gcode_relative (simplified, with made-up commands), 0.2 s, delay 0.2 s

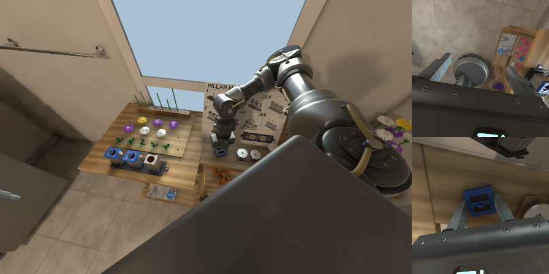R 380 -315 17, 0 0 -100, -34 -94 0, 50. L 481 440 202, 0 0 -100, 68 -74 0, 110. Base. Head -34 54. Camera 111 -41 650, 49 -33 -81, -56 -83 0

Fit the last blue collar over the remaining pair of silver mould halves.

T1 G91 G1 X7.0 Y20.2 Z35.0 A0.1 B0.0 C4.1 S40.6
